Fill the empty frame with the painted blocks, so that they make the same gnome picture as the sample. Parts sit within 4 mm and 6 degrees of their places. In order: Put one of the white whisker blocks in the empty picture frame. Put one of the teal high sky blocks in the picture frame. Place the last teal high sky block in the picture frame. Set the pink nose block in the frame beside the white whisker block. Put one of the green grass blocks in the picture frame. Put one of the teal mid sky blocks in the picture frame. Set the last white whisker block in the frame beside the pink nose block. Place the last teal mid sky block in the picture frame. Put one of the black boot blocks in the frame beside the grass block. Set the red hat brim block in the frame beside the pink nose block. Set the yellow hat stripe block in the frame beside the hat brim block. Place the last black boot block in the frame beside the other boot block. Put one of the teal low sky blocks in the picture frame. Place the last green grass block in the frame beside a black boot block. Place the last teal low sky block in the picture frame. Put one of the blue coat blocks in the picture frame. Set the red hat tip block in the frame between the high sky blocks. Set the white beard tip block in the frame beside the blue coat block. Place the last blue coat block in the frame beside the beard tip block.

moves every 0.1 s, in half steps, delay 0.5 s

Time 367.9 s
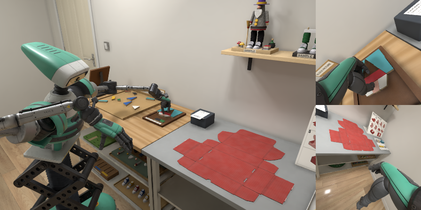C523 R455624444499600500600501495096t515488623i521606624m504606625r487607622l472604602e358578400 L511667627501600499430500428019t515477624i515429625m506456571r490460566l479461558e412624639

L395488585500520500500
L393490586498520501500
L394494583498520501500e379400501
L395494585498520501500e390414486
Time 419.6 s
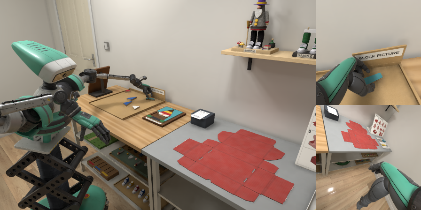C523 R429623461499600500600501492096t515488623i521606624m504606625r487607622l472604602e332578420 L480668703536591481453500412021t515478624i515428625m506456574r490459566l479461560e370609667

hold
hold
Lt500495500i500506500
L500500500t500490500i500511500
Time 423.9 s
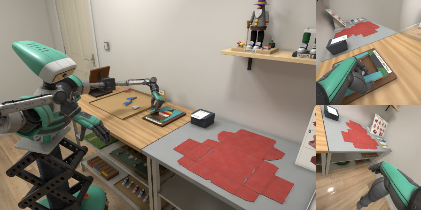C523 R429623461499600500600501492096t515488623i521606624m504606625r487607622l472604602e332578420 L490666629470592473432499573009t515471624i515438625m507455562r490457556l478458551e409621646

L500510500
L500506500
L500502500
hold
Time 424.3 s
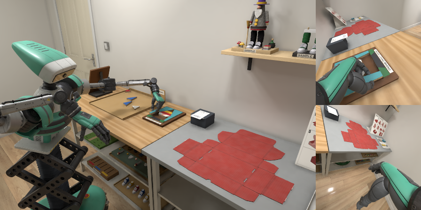C523 R429624461499600500600501492096t515488623i521606624m504606625r487607622l472604602e332578420 L490667629471592474431499572009t515471624i515438625m507455562r490457556l478458551e409621646

hold
Lt501491498i501508498
Lt500497499i500503499
Lt500501500i500499500
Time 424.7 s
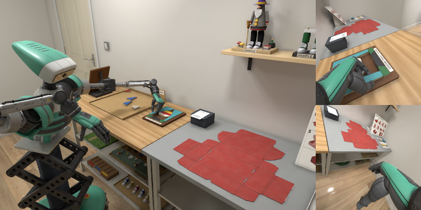C523 R430624461499600500600501492096t515488623i521606624m504606625r487607622l472604602e332578420 L490669630471592474431499572009t515471624i515438625m507455562r490457556l478458551e409622645

hold
Lt500502500i500498500
Lt500502500i500498500
Lt500502500
Lt500501500i500498500m500501503r500501502l500501501
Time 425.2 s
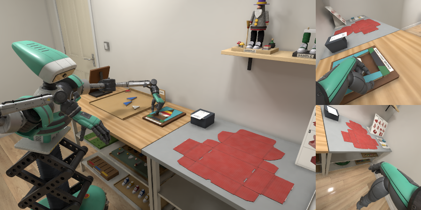C523 R429624461499600500600501492096t515488623i521606624m504606625r487607622l472604602e332578420 L490669629471592474431499572011t515472624i515437625m507455562r490457556l478458551e409622645

Li500498500m500502507r500503504l500501503
Li500498500m500501508r500502506l501503504
L500496500m499500505r500501504l501501505
L500478500m499499504
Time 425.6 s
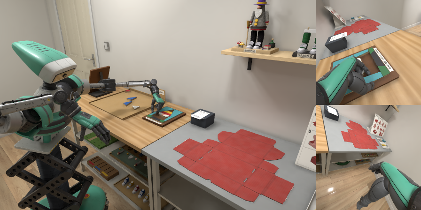C523 R429624461499600500600501492096t515488623i521606624m504606625r487607622l472604602e332578420 L490669629471592474431499572014t515474624i515435625m507455562r490457556l478458551e409622645

L500460500r500500502l500500503e499478507
L500464500r500500502
L498482501m500500502r500500502l500500502
Lr500500502
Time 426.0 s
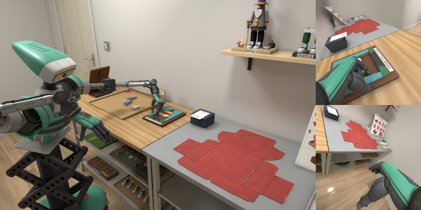C523 R429624461499600500600501492096t515488623i521606624m504606625r487607622l472604602e332578420 L490669629471592474431499572015t515474624i515433625m507457570r490460561l479461554e409622645

Lr500500502
Lm500500501
L507496492506500499500t501506500i500494500
L524488477519502493500t501510500i500489500
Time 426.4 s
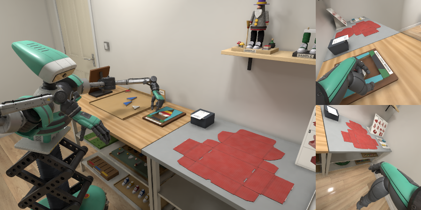C523 R429623461499600500600501492096t515488623i521606624m504606625r487607622l472604602e332578420 L490663629471592474431499572015t515474624i515432625m506456573r490460564l478461558e409619646

L545482457533504486500t500509500
L565484438547506478500
L569490436549506477500
L554500448539504480500
L532504470525502487500
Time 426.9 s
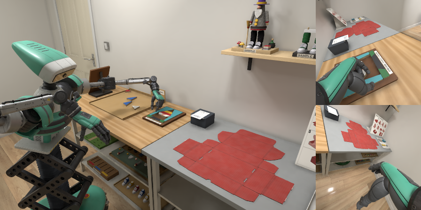C523 R429623461499600500600501492096t515488623i521606624m504606625r487607622l472604602e332578420 L491663629471593476431497572020t515477624i515429625m506456574r490460566l478461559e409618646

L514504488
hold
hold
hold
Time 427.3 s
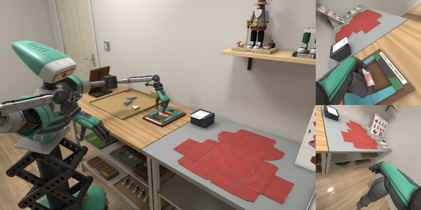C523 R429623461499600500600501492096t515488623i521606624m504606625r487607622l472604602e332578420 L502661620482598502432486572030t515484624i515421625m506456574r490460566l478461559e414615641

L497514499497500499500
L497528499496500497500
L498532501
L500524500
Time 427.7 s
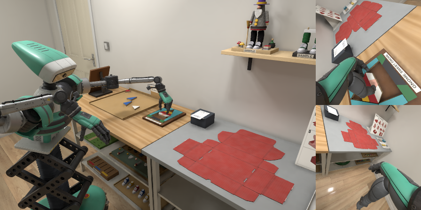C523 R429623461499600500600501492096t515488623i521606624m504606625r487607622l472604602e332578420 L507662616487598513432482571031t515484624i515421625m506456574r490460566l478461559e416614638

L500516500
L500510500
L499504503
hold
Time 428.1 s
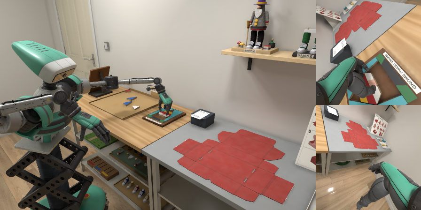C523 R429624461499600500600501492096t515488623i521606624m504606625r487607622l472604602e332578420 L506664616488599512432483571031t515484624i515421625m506456574r490460566l478461559e415616639

L499498503
L498496501
L500480500
L499466498
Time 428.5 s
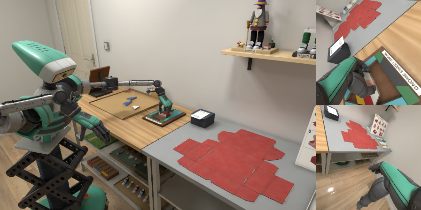C523 R429623461499600500600501492096t515488623i521606624m504606625r487607622l472604602e332578420 L507668616489599512432484571031t515484624i515421625m506456574r490460566l478461559e415617639

L501472497
L499488498
L500498500
hold
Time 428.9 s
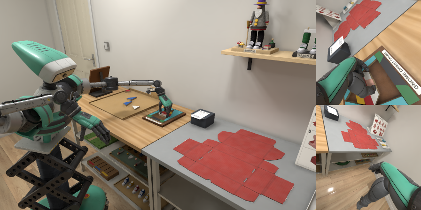C523 R429623461499600500600501492096t515488623i521606624m504606625r487607622l472604602e332578420 L506668617489599512432484571031t515484624i515421625m506456574r490460566l478461559e415617639

hold
L500506500
L502514499
L502520499
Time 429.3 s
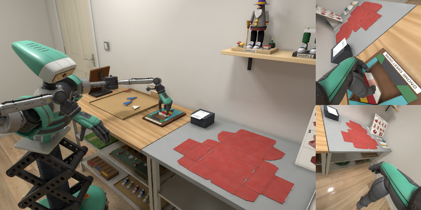C523 R429623461499600500600501492096t515488623i521606624m504606625r487607622l472604602e332578420 L506664616489599512432484571031t515484624i515421625m506456574r490460566l478461559e415616639

L500520500
L498514501
L498510501
L499504503e499494503
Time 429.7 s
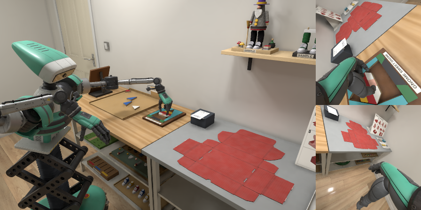C523 R429623461499600500600501492096t515488623i521606624m504606625r487607622l472604602e332578420 L507664616489599512432484571031t515484624i515421625m506456574r490460566l478461559e415616639

L500502504
hold
L500494500
L501478497
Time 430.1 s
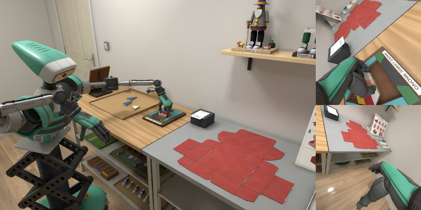C523 R430624461499600500600501492096t515488623i521606624m504606625r487607622l472604602e332578420 L507668616488599512432484571031t515484624i515421625m506456574r490460566l478461559e415617639

L501466497
L499472498
hold
hold
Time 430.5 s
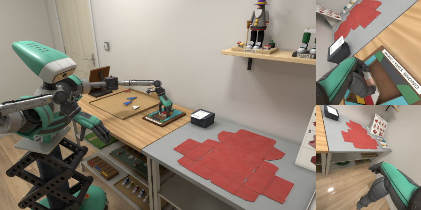C523 R429624461499600500600501492096t515488623i521606624m504606625r487607622l472604602e332578420 L507669617488599512432484571031t515484624i515421625m506456574r490460566l478461559e415617639

hold
Lt500501501i500499501m500500501
Lt500507501i501492501m500499511
Lt500516501i504486501m499486535
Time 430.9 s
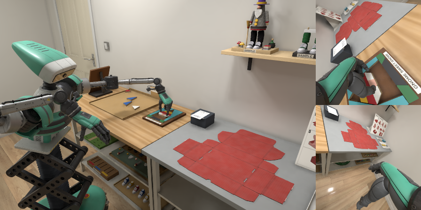C523 R429623461499600500600501492096t515488623i521606624m504606625r487607622l472604602e332578420 L507664616489599512432484571031t515484624i515421625m506456574r490460566l478461559e415615639

Lt500523499i506478499m499463547
Lt500521498i506481498m501443537
Li505488498m501452516
Lm501472502
hold
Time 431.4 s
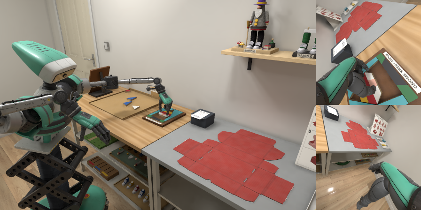C523 R429624461499600500600501492096t515488623i521606624m504606625r487607622l472604602e332578420 L507664617489599512432484571037t515489625i516416626m506456581r490460566l478461559e415615639

hold
hold
Lm500499500
L493496508499496498500t500491502i500508502m500504500
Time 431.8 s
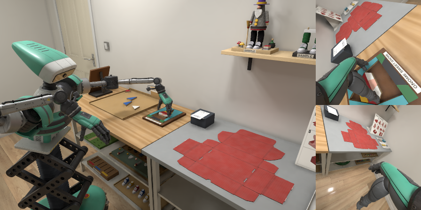C523 R429624461499600500600501492096t515488623i521606624m504606625r487607622l472604602e332578420 L507664617489599512432484571096t515512623i523395625m506400626r490460566l478461559e415615639

L480490531499484498500t500490502i500509502m500510500
L461484560498470496500i500508501m500511500
L439482592497454495500t500495500m500505500
L423486613497444495500i500503500m500503500
L417488623497440495500t500498500i499500500
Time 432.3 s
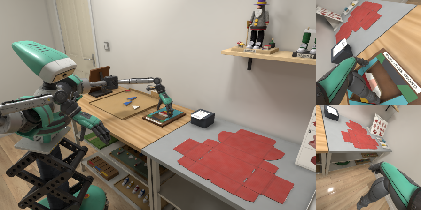C523 R430624461499600500600501492096t515488623i521606624m504606625r487607622l472604602e332578420 L506664617489599511431484571096t515511623i524396625m506395625r490460566l478461559e415615640

L416492621497440495500t500501500i500499500m500501500
L416494621497440495500t500498500i500499500m500501500
L416498621497440495500t500493501i500503500m500503500r500500499l501500499
L416500621500440496500t500489501i500505501m500505500r500500497l501500497
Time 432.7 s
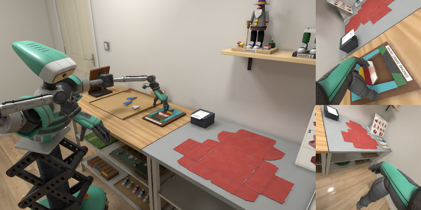C523 R430624461499600500600501492096t515488623i521606624m504606625r487607622l472604602e332578420 L496661633489599507413487548081t515501625i524404626m506405625r490460566l478461559e399614655

L416502621502440495500t500502500i500501500m500499500r500500501l500500501
L416504621502442495500t500506499
L416508621502442495500r500500502l500500502e419484503
L415510619503444496500
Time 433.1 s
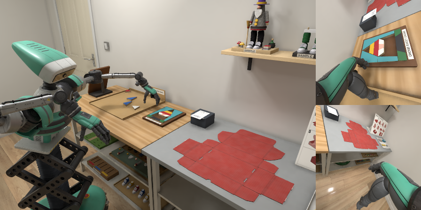C523 R429624461499600500600501492096t515488623i521606624m504606625r487607622l472604602e332578420 L481660654491600501401491514080t515500625i523404626m506406625r490460566l478461559e381611665

L417512616503446496500
L420516612504448496500
L431514598504456496500
L450512570504468498500
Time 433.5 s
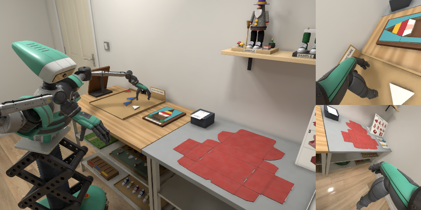C523 R429623461499600500600501492096t515488623i521606624m504606625r487607622l472604602e332578420 L462661682496600498405496468079t515500625i523406626m506406625r490460566l478461560e357604668

L472508541502482499500
L488504517
L496502504501498502500
L500500500
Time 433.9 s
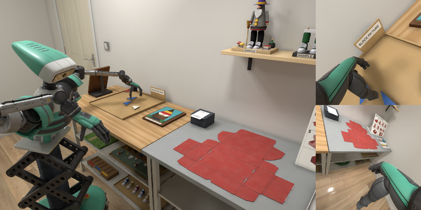C523 R429623461499600500600501492096t515488623i521606624m504606625r487607622l472604602e332578420 L447664704500600499423499437080t515501624i523406626m506406625r490460566l479461560e347602668

hold
hold
L499510498
L498520496
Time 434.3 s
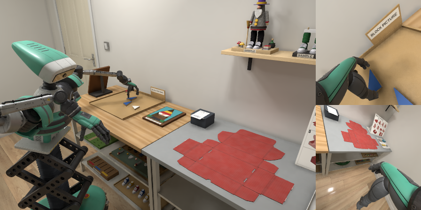C523 R429623461499600500600501492096t515488623i521606624m504606625r487607622l472604602e332578420 L443665709500600500428500430080t515501624i523406626m506406625r490460566l479461560e345601667

L496526497
L497524499
L499518498
L500510500
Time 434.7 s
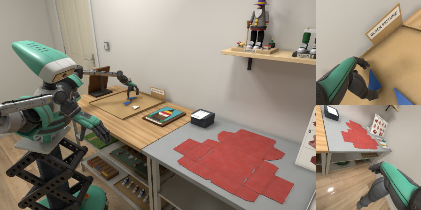C523 R429623461499600500600501492096t515488623i521606624m504606625r487607622l472604602e332578420 L443665709500600500428500430080t515501624i523406626m506406625r490460566l479461560e346601667

hold
L500500500
hold
hold
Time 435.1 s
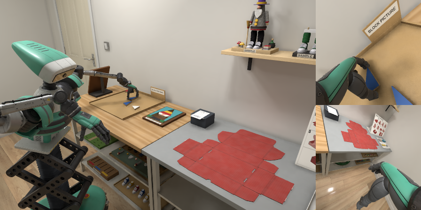C523 R429623461499600500600501492096t515488623i521606624m504606625r487607622l472604602e332578420 L442671709500600500428500430080t515501624i523406626m506406625r490460566l479461560e346601667

hold
Lt500496500i500502500m500504500
Lt500490500i500508500m500510500
Lt500488500i500510500m500512500
Lt500489500i500510500m500512500
Lt500502500i500509500m500505500
Li500503500m501505500
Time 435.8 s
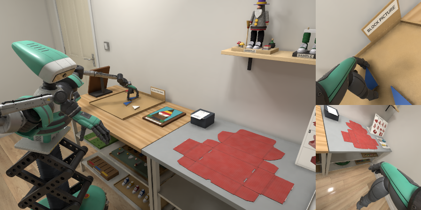C523 R429623461499600500600501492096t515488623i521606624m504606625r487607622l472604602e332578420 L442671709500600500428500430079t515500624i523406626m506406625r490460566l479461560e346601667

Li500504500m501505500
Lt500498500i499500499m501501499
Lt500492500i499502499m500502499r500500499l500500499
Lt501488500i499504499m500504498r500500497l500500497
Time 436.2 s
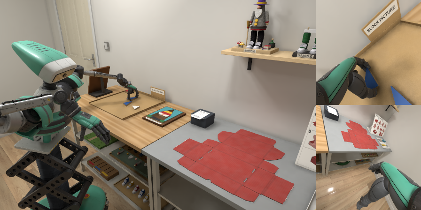C523 R429623461499600500600501492096t515488623i521606624m504606625r487607622l472604602e332578420 L442671709500600500428500430062t515494625i524416626m506417626r490460566l479461560e346601667

L500492500t501487500m500506499l501500497
L500476500t501487500i499506500m501507499r500500497
L508466489t500487499i499506500m501508499r500500497l501499498
L527468460l500500498
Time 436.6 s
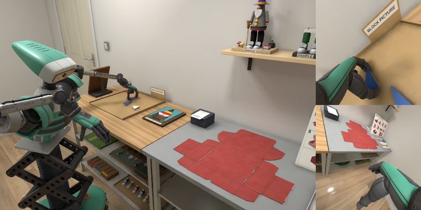C523 R429623461499600500600501492096t515488623i521606624m504606625r487607622l472604602e332578420 L442671709500600500428500430063t515497624i524418625m506418625r490460566l479461560e346601667

L547474429501502497500r500500497l500500498
L564480405r500500497l500500498
L573482391500502500500
L576488385r500499497l500499498
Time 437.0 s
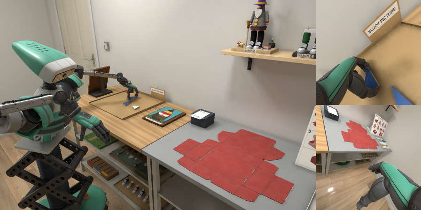C523 R429623461499600500600501492096t515488623i521606624m504606625r487607622l472604602e332578420 L442668709500600500428500430058t515492625i525420625m505419625r490460563l479461556e346601667

L576490385500504500500
L574492386500504500500
L574492386500504500500r499499499l500499499
L574496386
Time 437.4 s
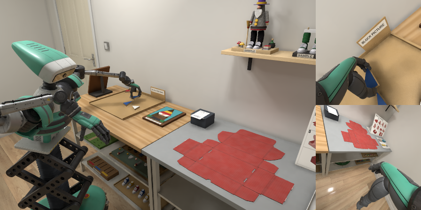C523 R429623461499600500600501492096t515488623i521606624m504606625r487607622l472604602e332578420 L452663694501600500428501431056t515491624i526421625m505419625r490460559l479460554e349601668

L574498386500502500500
L576498385500504500500r500498499e596526472
L574500386e600518463
L574500386
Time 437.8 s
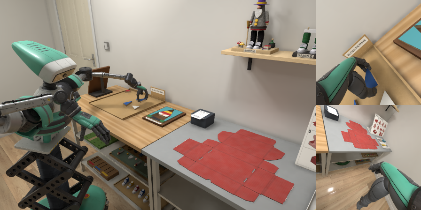C523 R429623461499600500600501492096t515488623i521606624m504606625r487607622l472604602e332578420 L469661668500600501426501433056t515491624i526421625m505419625r490459557l478459552e367607668

L574504386500502500500
L574506386
L573510387500504500500
L568512391
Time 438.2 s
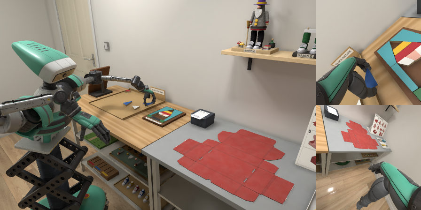C523 R429623461499600500600501492096t515488623i521606624m504606625r487607622l472604602e332578420 L484661645500600500425500434056t515490624i526421625m505419625r490457556l478458551e386612662

L559512408501502497500
L543510434501502497500
L525508461
L510504484
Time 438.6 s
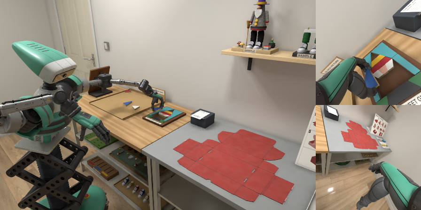C523 R430623461499600500600501492096t515488623i521606624m504606625r487607622l472604602e332578420 L497662625499600500424500435056t515490624i526421625m505419625r490457556l478458551e402616653

L503500496
hold
hold
hold
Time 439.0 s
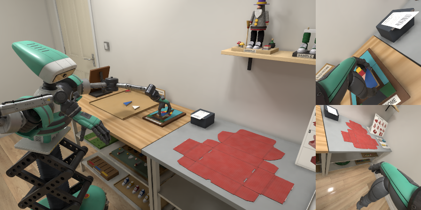C523 R430624461499600500600501492096t515488623i521606624m504606625r487607622l472604602e332578420 L508664608500600501423500436055t515490624i526421625m505419625r490457556l478458551e415619639

L496502500499498498500
L493506499499494498500e499496503
L493510499501494497500
L497510499
L500512500
L500510500
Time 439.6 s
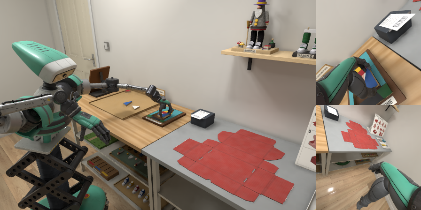C523 R429624461499600500600501492096t515488623i521606624m504606625r487607622l472604602e332578420 L509664607500600501423501437055t515490624i526421625m505419625r490457556l478458551e417619637

L500506500
hold
L500500500
hold
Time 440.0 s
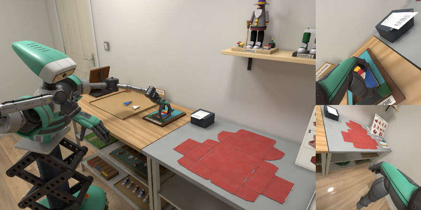C523 R429623461499600500600501492096t515488623i521606624m504606625r487607622l472604602e332578420 L508666607502600501425502434055t515490624i526421625m505419625r490457556l478458551e416619637

hold
hold
Lt500492500i498502500m501506499r500500501
Lt500498500i498496500m501499500r500502504l500501501
